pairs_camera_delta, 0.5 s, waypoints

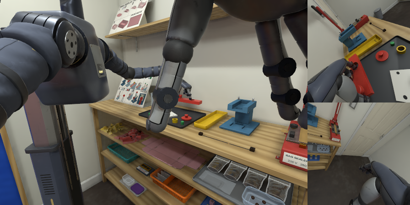R 62 9 127, 4 97 25, 100 -6 5, 96, tips 15 -12 123, 21 106 124, 4 106 125, -13 107 122, -28 104 102. L 207 -23 1056, 3 97 25, -75 -14 65, 52, tips 15 -1 125, 15 -93 126, 6 -44 63, -10 -42 57, -22 -41 52. Base. Camera 348, -4 -97 -25

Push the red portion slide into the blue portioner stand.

R: position x=+0 y=+0 z=+0 | L: position x=+43 y=-35 z=-79 rotation rx=-2.8 ry=-20.0 rz=-4.1 grip=-15 thumb thumb_x=+2 thumb_y=-40 thumb_z=-5 index index_x=+3 index_y=+42 index_z=-6 middle middle_x=+0 middle_y=+0 middle_z=+0 ring ring_x=+0 ring_y=-1 ring_z=-1 little little_x=+0 little_y=-1 little_z=-1 | base forward=+0 left=+0 turn_left=+0.0
